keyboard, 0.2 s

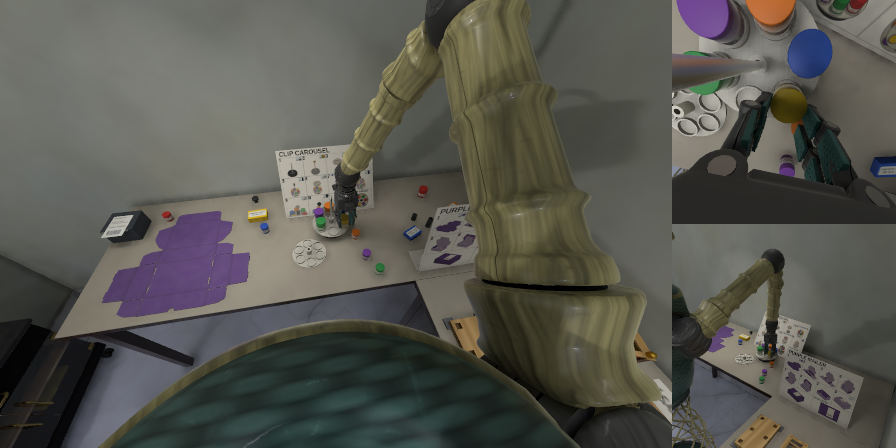R 38 691 616, 0 100 0, 97 0 26, 41. Base. Camera 781, 0 76 65, 100 0 0

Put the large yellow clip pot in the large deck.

> s1 z10
